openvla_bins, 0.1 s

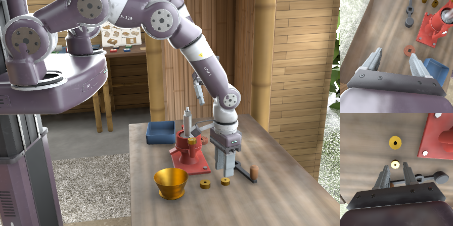R 160 164 989, 3 94 35, -37 -31 87, 37. L 163 -51 1295, 23 95 -23, -95 16 -28, 76. Base. Camera 552, -5 -94 -35

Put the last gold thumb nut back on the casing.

128 128 128 128 127 128 101 128 128 128 128 128 128 207 128 128 128
